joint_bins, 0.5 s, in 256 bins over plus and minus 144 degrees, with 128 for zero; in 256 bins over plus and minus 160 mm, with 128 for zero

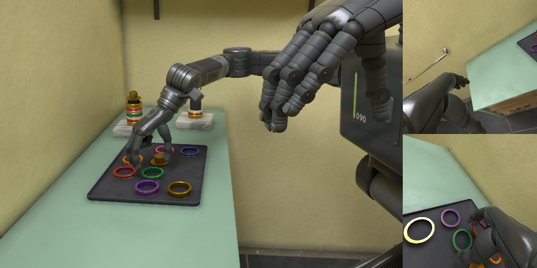R joints 95 46 -89 99 68 -53 39, 583 -143 833, -2 9 -100, 92 38 2, 65, tips 15 7 124, 24 87 126, 7 87 125, -10 41 66, -21 39 60. L joints 10 116 35 122 106 -75 45, 396 302 1092, 0 0 -100, -100 0 0, 96, tips 15 12 123, 21 -106 124, 4 -106 125, -13 -107 122, -28 -104 102. Torso joints 185. Base. Camera 562 578 1179, -13 -92 -36, -99 13 2

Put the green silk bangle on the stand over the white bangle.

127 128 128 128 127 129 128 173 128 128 128 128 128 128 128 128 128 128 128 128 128 128 128 128 128 128 128 128 128 128 255 128 128 128 128 128 128 128 128 128 128 128 128 128 128 128 128 128 128 128
